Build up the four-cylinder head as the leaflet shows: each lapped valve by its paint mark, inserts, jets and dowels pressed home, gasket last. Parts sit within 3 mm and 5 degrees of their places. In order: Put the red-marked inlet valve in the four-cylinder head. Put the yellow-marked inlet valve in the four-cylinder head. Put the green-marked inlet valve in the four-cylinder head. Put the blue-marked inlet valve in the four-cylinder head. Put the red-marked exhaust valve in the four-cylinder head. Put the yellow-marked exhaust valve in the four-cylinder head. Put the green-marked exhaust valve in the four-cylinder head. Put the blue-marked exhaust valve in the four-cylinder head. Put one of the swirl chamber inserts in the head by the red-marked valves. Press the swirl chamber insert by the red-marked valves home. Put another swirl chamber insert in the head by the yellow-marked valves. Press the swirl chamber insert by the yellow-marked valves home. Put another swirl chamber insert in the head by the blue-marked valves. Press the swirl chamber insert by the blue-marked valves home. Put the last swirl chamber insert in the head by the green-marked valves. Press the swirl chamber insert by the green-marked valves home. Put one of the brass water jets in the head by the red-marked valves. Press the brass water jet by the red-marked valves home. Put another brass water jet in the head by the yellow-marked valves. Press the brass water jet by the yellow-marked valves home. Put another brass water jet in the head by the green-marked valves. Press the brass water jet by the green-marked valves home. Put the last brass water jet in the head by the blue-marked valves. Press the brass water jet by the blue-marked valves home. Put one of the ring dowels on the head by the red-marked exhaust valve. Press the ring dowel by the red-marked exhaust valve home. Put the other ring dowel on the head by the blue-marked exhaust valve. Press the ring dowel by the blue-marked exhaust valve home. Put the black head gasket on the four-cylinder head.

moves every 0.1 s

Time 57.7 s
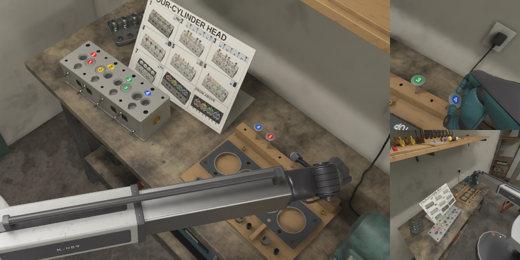C554 R586797419486598516577500564011t517525604i517569605m506535583r492530576l482532567e550746385

Rm500498496r500499496l502500496
Rt500505499m500499496r500499496l501500496
R501499500m500499496r500499496l501499496
R501493500m500499496r500499496l500499496
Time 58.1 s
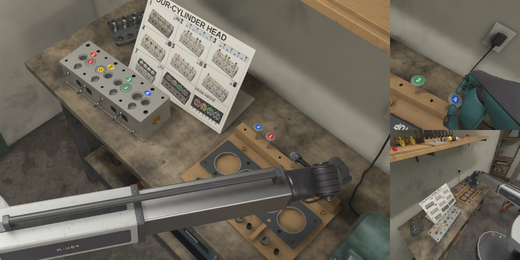C554 R587796419486598516577500564008t517527604i518567605m506533579r492529572l483531562e550745385

R500486499i500496499m500499496r500499496
R500481499i500496499r500500496
R500480500t500502499i500497499m500501498l500501501
R500479500m500501501r500501499l501501503
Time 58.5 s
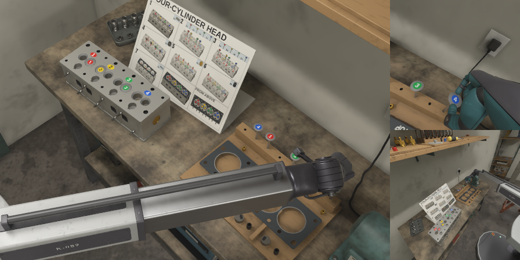C554 R587789419486598516577500564008t517527605i518567605m506532575r492529568l483531559e550739384

R498480501
R490484503t501503498i501496498m500500501l501500502
R480485507m500500499r500500498l500500501
R467486511r500500497l500500499
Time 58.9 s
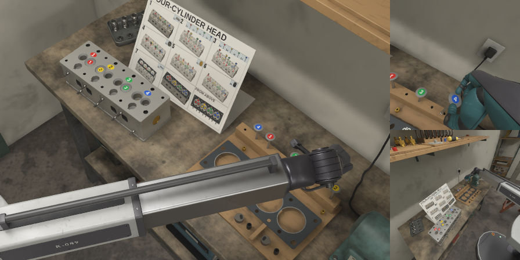C554 R582782420486598516577500564008t518527604i518567605m506533576r492530569l483531561e546733386

R457488514501500500500m500500498r500500496
R451489518t499503499l501500499
R451489519m500500498
R451490520
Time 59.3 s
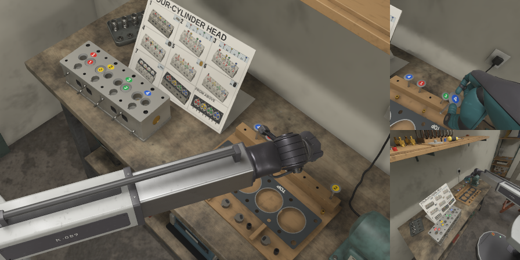C554 R562777428487598517577499564008t517527604i518567605m507533574r492529566l483531559e526729391

R451491521501499500500
R451492522
R452493522
R453494523501500501500
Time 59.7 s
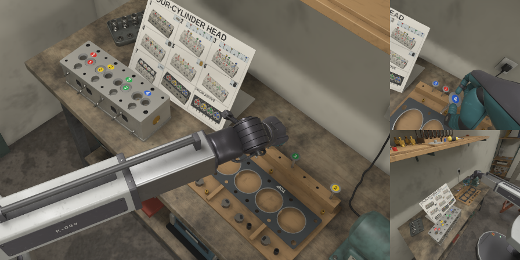C554 R541773437488598517577498564008t517527604i518567605m507533573r492529566l483531559e505726397

R453494524
R453494524
R453494524501500501500
R453495525
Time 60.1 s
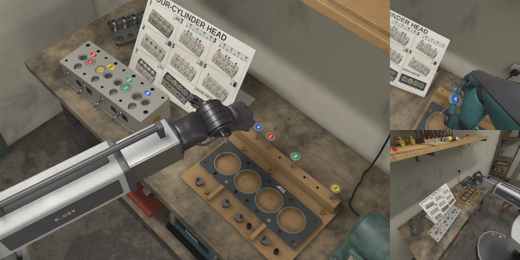C554 R520771447487597518577498564008t517527604i518567605m507533573r492529566l483531559e486724405

R454495526501499500500
R454496527
R455496527501500500500
R456496528
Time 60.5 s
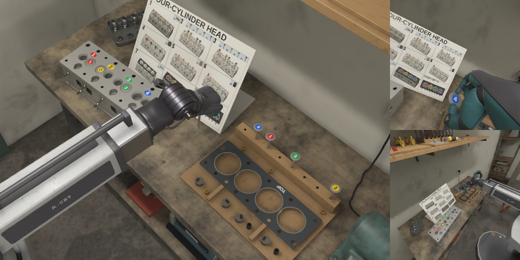C554 R500769459488597519577497564008t517527604i518567605m507533573r492529566l483531559e468723413

R456497528502500501500
R456498529
R456498530
R456499531
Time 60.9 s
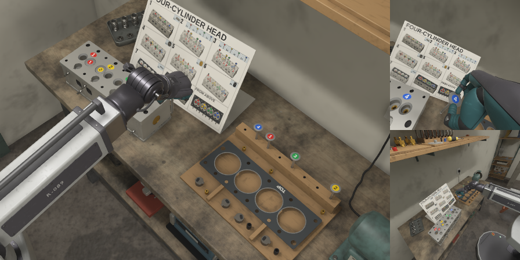C554 R480768472488597521577496564008t517527604i518567605m507533573r492529566l483531559e451723422

R457500531501499500500
R458501531
R461502530501500501500
R468503526
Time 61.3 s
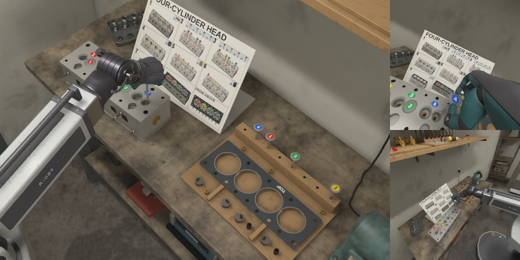C554 R462768486488597521577495564008t517527604i518567605m507533573r492529566l483531559e436723433

R476504520
R486504512
R494504506
hold
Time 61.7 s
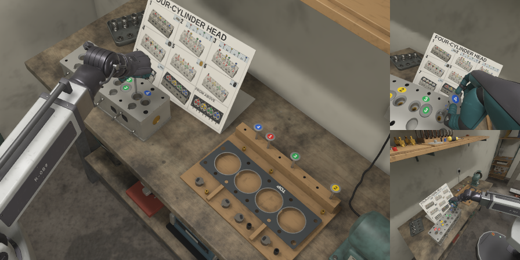C554 R454770492488597521577495564008t517527604i518567605m507533573r492529566l483531559e431725438

R501501500
hold
R501500499501500500500
hold
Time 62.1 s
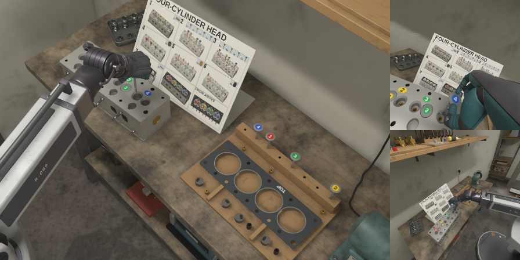C554 R454771492488597522577495564008t517527604i518567605m507533573r492529566l483531559e430725438

hold
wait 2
R502500499
R503500499
hold
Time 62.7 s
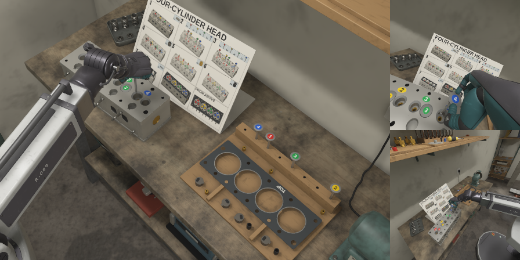C554 R455771492488597522577495564008t517527604i518567605m507533573r492529566l483531559e431726437

hold
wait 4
R500500500498500499500
R500501500496500497500t500502499i501495497r499500498
R500501500495500496500
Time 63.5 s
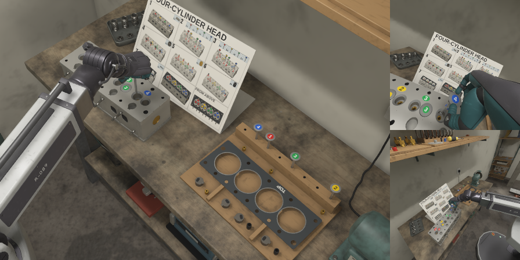C554 R454771492490598519577495564008t517527604i518567605m507533573r492529566l483531559e430725439

R499503500495500497500
R500509499496500498500
R501514499
R501515500
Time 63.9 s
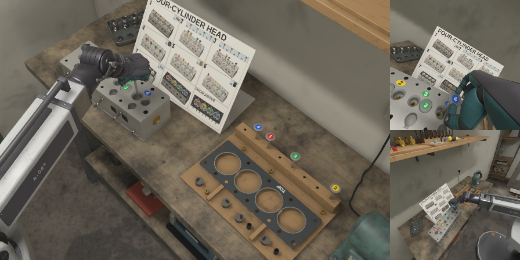C554 R454775491493599514577496564008t517527605i518567605m507533573r492529566l483531559e428727441

R501513500
R501510499
R501506499
hold
